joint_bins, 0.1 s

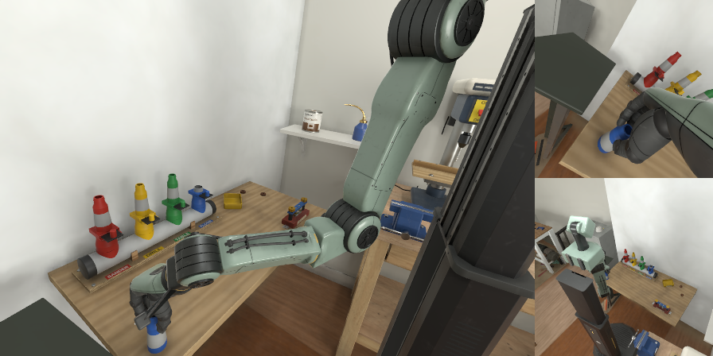R joints -51 5 92 -34 -79 63, 464 312 83, 1 -2 -100, 98 -18 1, 24, tips 19 33 148, 31 77 149, 8 76 149, -13 52 67. Torso joints 799. Base. Camera 120 588 610, 35 -85 -38, -90 -41 10

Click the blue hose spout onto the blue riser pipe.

128 128 131 128 126 127 20 128 128 128 128 128 128 128 128 128 128 128 128 128 128 128 128
